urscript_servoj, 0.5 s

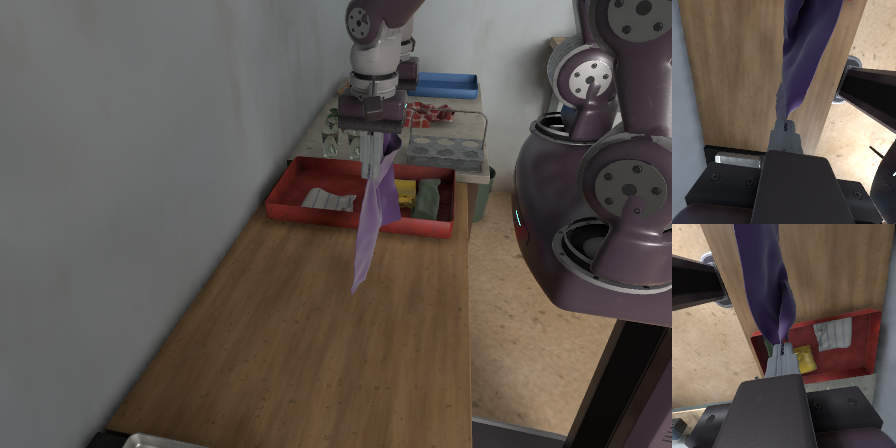R joints 0 7 19 113 1 43 -91, 380 -187 1079, -2 1 -100, 100 1 -2, 3. L joints -28 13 16 107 0 43 -62, 379 17 1081, 1 -1 -100, -100 0 -1, 3. Torso joints 776. Base. Camera 251 685 1419, 23 -81 -55, -97 -26 -2
servoj([-0.0010, 0.1191, 0.3354, 1.9663, 0.0123, 0.7445, -1.5869]) # right
rq_move(248) # right
servoj([-0.4923, 0.2315, 0.2790, 1.8613, 0.0087, 0.7559, -1.0806]) # left
rq_move(248) # left
set_torso([0.776])
set_base([0.000, 0.000, 0.0000])

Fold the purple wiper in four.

servoj([0.0054, 0.1069, 0.3582, 2.0027, 0.0130, 0.7076, -1.5941]) # right
rq_move(254) # right
servoj([-0.4921, 0.2104, 0.3023, 1.9071, 0.0036, 0.7206, -1.0773]) # left
rq_move(255) # left
